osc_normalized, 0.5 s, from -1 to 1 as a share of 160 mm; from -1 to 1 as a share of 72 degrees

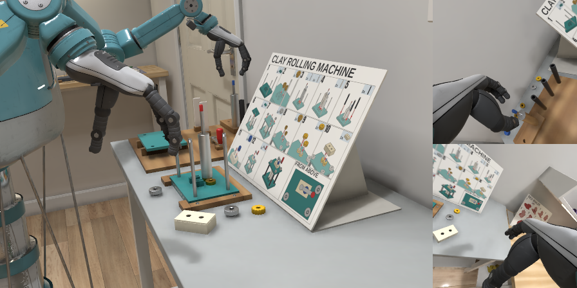R 439 -228 211, 0 0 -100, 100 0 0, 96, tips 15 -12 123, 21 106 124, 4 106 125. L 461 539 196, 0 -1 -100, -98 -18 0, 43, tips 15 -18 125, 24 -75 125, 6 -76 126. Base. Camera 679 -814 393, -20 94 -29, 98 18 -8

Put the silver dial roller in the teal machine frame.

[0.000, 0.000, 0.000, 0.000, 0.000, 0.000, -1.00, 0.000, 0.000, 0.000, 0.000, 0.000, 0.000, 0.000, 0.000, 0.000, -0.002, 0.031, -0.043, 0.000, 0.000, 0.000, 0.11, 0.000, 0.000, 0.000, 0.000, 0.000, 0.000, 0.000, 0.000, 0.000, 0.000, 0.000, 0.000]
